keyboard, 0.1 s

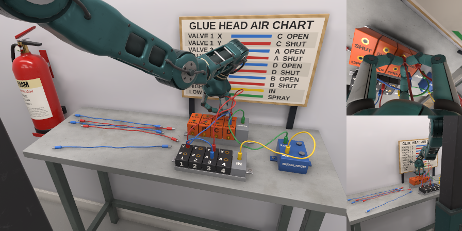R 153 434 789, 15 99 8, 95 -12 -29, 9, tips 0 -12 137, 12 7 138, -12 7 137. Base. Camera 534, -3 48 87, 100 5 0

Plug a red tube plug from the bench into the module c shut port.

> x9 thumb 0 5 -3 index -6 -3 -5 middle 6 -3 -5
